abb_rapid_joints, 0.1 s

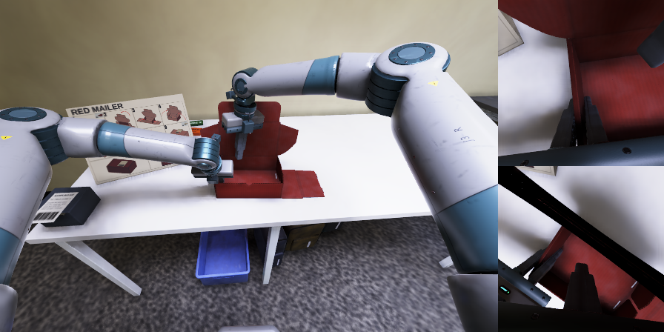R joints 108 11 -110 77 114 -71 35, 675 25 133, 2 13 -99, 44 -89 -11, 0. L joints 95 29 -108 114 59 -73 92, 646 105 26, 46 0 -89, -1 -100 -1, 13. Torso joints 541. Base. Head -1 41. Camera 141 -1 544, 75 -2 -66, -2 -100 0
T_ROB_R: MoveAbsJ [108.1,10.5,-110.0,77.3,114.1,-71.2,35.0], vmax, fine, tool0;
T_ROB_R: g_MoveTo 0.0;
T_ROB_L: MoveAbsJ [95.4,29.5,-108.2,114.4,58.8,-73.2,92.0], vmax, fine, tool0;
T_ROB_L: g_MoveTo 13.0;
Set_torso [540.6];
Set_base [0.0,0.0,0.0];
Set_head [-1.3,40.7];

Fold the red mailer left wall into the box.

T_ROB_R: MoveAbsJ [108.1,8.3,-111.0,75.9,114.5,-68.7,46.9], vmax, fine, tool0;
T_ROB_R: g_MoveTo 0.1;
T_ROB_L: MoveAbsJ [95.3,29.4,-108.2,114.3,58.7,-73.3,92.0], vmax, fine, tool0;
T_ROB_L: g_MoveTo 12.4;
Set_base [0.0,-0.1,0.0];
